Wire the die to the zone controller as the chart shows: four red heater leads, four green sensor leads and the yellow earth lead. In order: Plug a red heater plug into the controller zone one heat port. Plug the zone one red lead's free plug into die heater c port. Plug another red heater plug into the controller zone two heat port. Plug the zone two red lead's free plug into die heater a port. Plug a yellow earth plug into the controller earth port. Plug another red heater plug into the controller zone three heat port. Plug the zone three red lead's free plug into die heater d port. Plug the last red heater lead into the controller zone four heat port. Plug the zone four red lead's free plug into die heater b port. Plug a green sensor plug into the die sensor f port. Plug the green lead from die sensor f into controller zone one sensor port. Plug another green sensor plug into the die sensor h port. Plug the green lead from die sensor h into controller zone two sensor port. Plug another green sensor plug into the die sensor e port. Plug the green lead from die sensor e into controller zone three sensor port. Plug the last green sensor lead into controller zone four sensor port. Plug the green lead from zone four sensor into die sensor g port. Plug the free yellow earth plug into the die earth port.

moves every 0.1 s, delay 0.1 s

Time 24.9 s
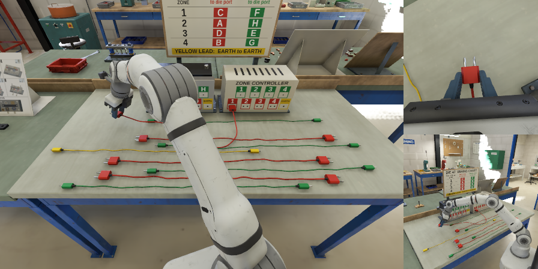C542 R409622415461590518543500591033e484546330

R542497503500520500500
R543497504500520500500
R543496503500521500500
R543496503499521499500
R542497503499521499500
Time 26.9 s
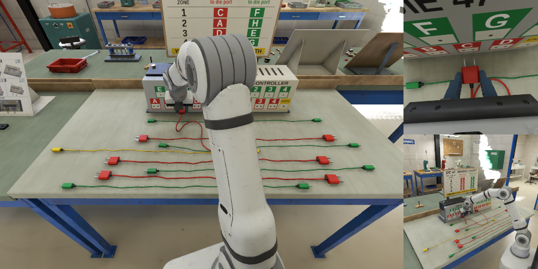C542 R477626425500591542600500500033e506532322

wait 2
R500500500
hold
R500500501
R500499502
R500499504
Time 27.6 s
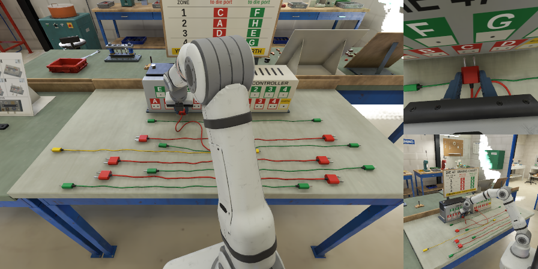C542 R477627426500591542600500500033e506532323

R500500505
R500500506
R500500506
R500500506
R500500507
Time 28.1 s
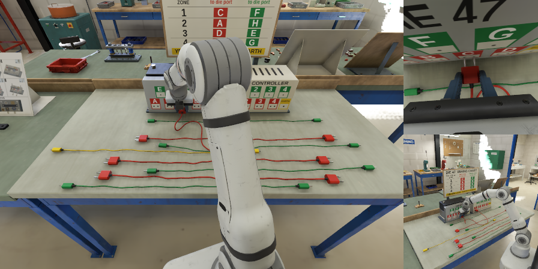C542 R477627429500591542600500500033e506533325

R500499508
R500500509
R500500510
R500500511
R500500510501500500500
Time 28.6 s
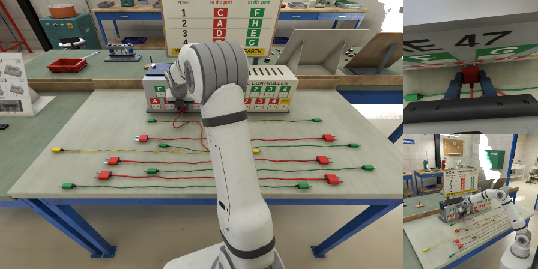C542 R477627432500591542600500500033e505535328

R500500512
R500500512
hold
R500500506
R500500503
